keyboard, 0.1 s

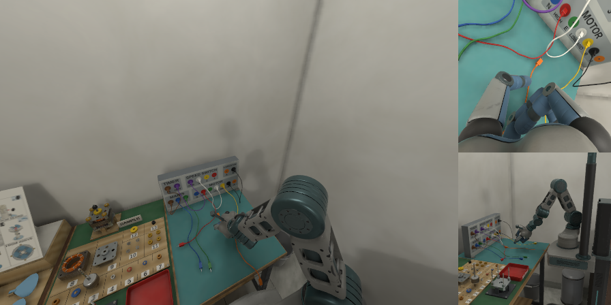R -19 691 484, -24 74 63, 93 0 36, 21, tips 0 -22 158, -23 0 94, 0 18 158, 17 0 122. Base. Camera 761, 0 51 86, 100 0 0

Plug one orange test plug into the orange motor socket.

> a4 f8 w7
